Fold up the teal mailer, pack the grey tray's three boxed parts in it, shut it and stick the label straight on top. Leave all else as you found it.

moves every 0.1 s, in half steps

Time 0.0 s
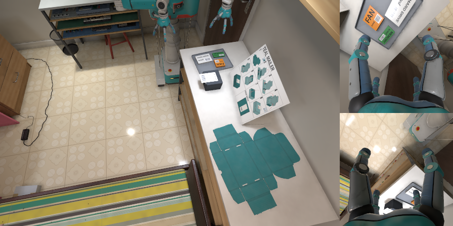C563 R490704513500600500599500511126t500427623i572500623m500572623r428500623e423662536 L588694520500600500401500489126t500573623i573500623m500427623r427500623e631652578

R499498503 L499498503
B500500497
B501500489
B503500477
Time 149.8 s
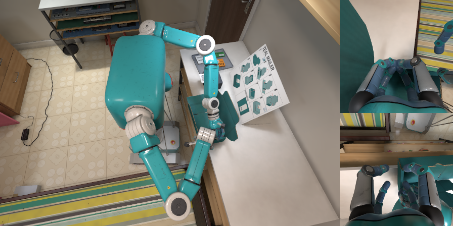C563 R546727319511598513555483582045t500471623i529500623m500529623r471500623e508681247 L570732329528567431452448430001t500507618i503500620m500492617r496500618e547654424

Lt500493495i483500487m500511492r512500490
Lt500499499i492500494m500502498r504500497
Lt500505503i502500501m500493504r496500503
Lt500505502m500493504r496500503
hold
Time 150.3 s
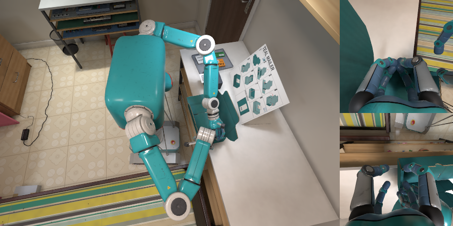C563 R546727319511598513555483582045t500471623i529500623m500529623r471500623e508681247 L570732329528567431452448430006t500511620i505500621m500491617r494500619e546654424

Lt500497498i494500496m500499500r502500498
L498504501t500484490i478500482m500515488r518500485
Lt500474481i468500465m500526474r529500469
Lt500476481i468500464m500527473r529500468
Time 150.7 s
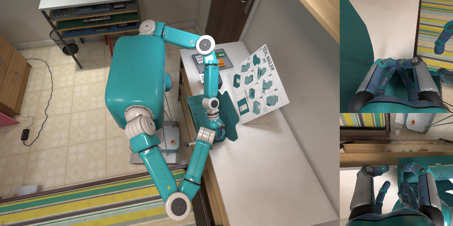C563 R546727319511598513555483582045t500471623i529500623m500529623r471500623e508681247 L570732329528567431452448430002t500508618i504500619m500492616r495500617e546655424

Lt500483487i474500475m500521481r522500479
Lt500489493i481500485m500514490r516500488
Lt500495497i489500493m500506496r508500495
Lt500502500i498500499m500498501r500500501
Lt500506502i504500503m500492505r494500504
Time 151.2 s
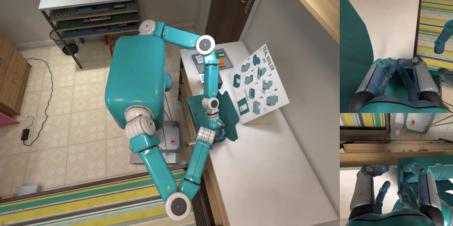C563 R546727319511598513555483582045t500471623i529500623m500529623r471500623e508681247 L570732329528567431452448430005t500510619i505500620m500491616r494500617e547655424

hold
Lr495500503
Lt500488493i482500487m500510493r512500491
Lt500476483i469500470m500523479r525500475
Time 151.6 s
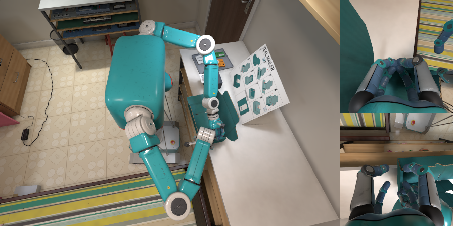C563 R546727319511598513555483582045t500471623i529500623m500529623r471500623e508681247 L570733329528567431452448430003t500509618i504500619m500491616r495500617e547654424

Lt500475480i467500463m500528472r529500468
Lt500483488i473500475m500521482r522500480
Lt500489493i480500485m500514490r515500489
Lt500495497i488500492m500506496r508500495
Lt500501500i497500499m500498502r499500501
Lt500506502i503500503m500492505r494500504
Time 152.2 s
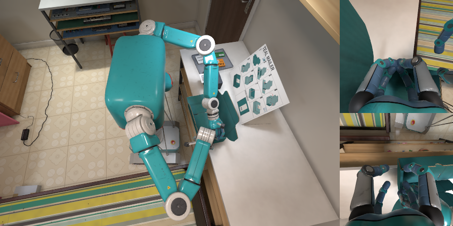C563 R546727319511598513555483582045t500471623i529500623m500529623r471500623e508681247 L569732329528567431452448430005t500510619i504500620m500491616r494500617e546655424

hold
Li502500501m500493504
Lt500492497i490500493m500504498r506500497
Lt500480488i474500477m500518485r520500483
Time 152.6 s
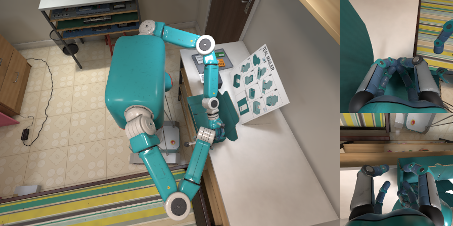C563 R546727319511598513555483582045t500471623i529500623m500529623r471500623e508681247 L569732329528567431452448430005t500509619i504500620m500491617r495500617e547654424

Lt500473479i467500462m500528472r529500468
Lt500480484i471500470m500523478r524500475
Lt500486490i478500481m500517487r517500485
Lt500493495i486500490m500509494r510500493
Lt500499499i494500497m500501500r502500499
Lt500505502i503500503m500492505r494500504
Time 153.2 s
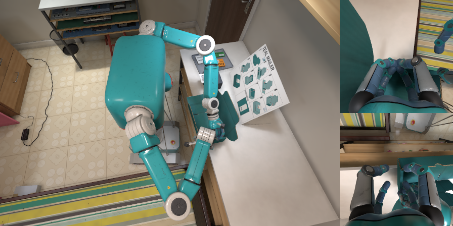C563 R546727319511598513555483582045t500471623i529500623m500529623r471500623e508681247 L569733329527567431452448430004t500509619i504500620m500491616r494500616e546655424

Lt500505502i503500503r494500504
hold
Lt500494497i492500494m500502499r504500498
Lt500481488i475500478m500517486r519500484
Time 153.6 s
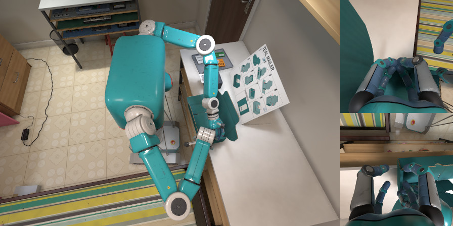C563 R546727319511598513555483582045t500471623i529500623m500529623r471500623e508681247 L569732329528567431452448430005t500510619i504500620m500491616r494500617e547654424

Lt500473479i467500462m500528472r529500468
Lt500480485i472500471m500523479r524500476
Lt500487491i479500482m500516488r516500486
Lt500493496i487500491m500508495r509500494
Lt500499500i495500498m500500501r502500500
Lt500505502i504500503m500492505r494500505
